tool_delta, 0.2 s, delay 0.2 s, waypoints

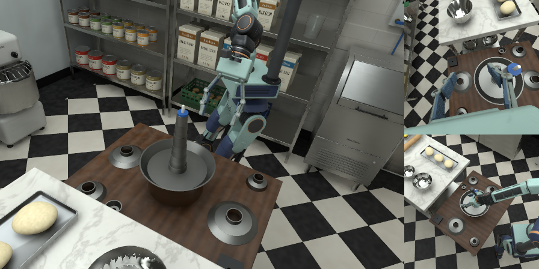R 106 469 720, -24 80 -55, -92 -1 39, 88. Base. Camera 866, 7 60 79, 99 -12 0

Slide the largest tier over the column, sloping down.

R432431598505504494500 B500500500
